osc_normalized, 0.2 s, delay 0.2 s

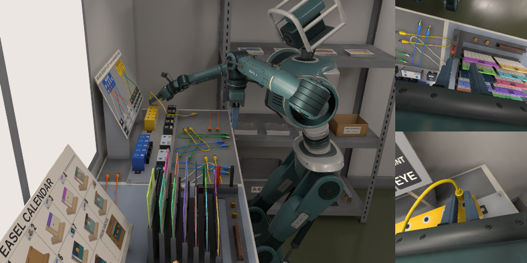R 680 -507 96, 82 -15 -55, -18 -98 0, 14. L 308 255 300, 1 0 -100, 0 100 0, 32. Base. Camera 428 1469 807, 0 -91 -41, -100 -1 2

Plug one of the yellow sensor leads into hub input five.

[-0.012, -0.015, 0.000, 0.000, 0.000, 0.000, 0.89, 0.000, 0.000, 0.000, 0.000, 0.000, 0.000, 0.43, 0.000, 0.000, 0.000]
